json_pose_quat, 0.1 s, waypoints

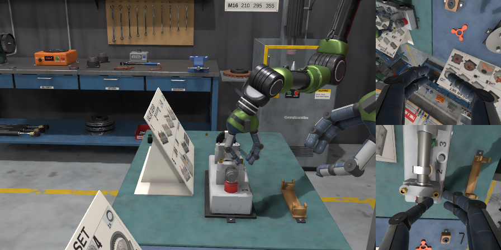R 480 150 163, -9 -3 -100, -97 -22 9, 18, tips 0 -18 145, 12 17 146, -12 17 147. L 409 574 357, 62 -33 -72, -1 91 -42, 36, tips 0 27 145, 12 -26 146, -12 -26 146. Base. Camera 602 1116 585, 4 -95 -32, -100 -5 1
{"right": {"position": [0.480, 0.150, 0.163], "rotation": [0.038, 0.781, -0.623, -0.027], "gripper": 0.018, "thumb": [0.000, -0.018, 0.145], "index": [0.012, 0.017, 0.146], "middle": [-0.012, 0.017, 0.147]}, "left": {"position": [0.409, 0.574, 0.357], "rotation": [0.317, -0.073, 0.923, -0.203], "gripper": 0.036, "thumb": [0.000, 0.027, 0.145], "index": [0.012, -0.026, 0.146], "middle": [-0.012, -0.026, 0.146]}, "base": [0.000, 0.000, 0.000]}

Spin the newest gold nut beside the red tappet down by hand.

{"right": {"position": [0.468, 0.139, 0.163], "rotation": [0.038, 0.873, -0.486, -0.024], "gripper": 0.017, "thumb": [0.000, -0.017, 0.146]}, "left": {"rotation": [0.316, -0.072, 0.924, -0.203], "gripper": 0.035, "thumb": [0.000, 0.026, 0.144], "index": [0.012, -0.026, 0.147]}}
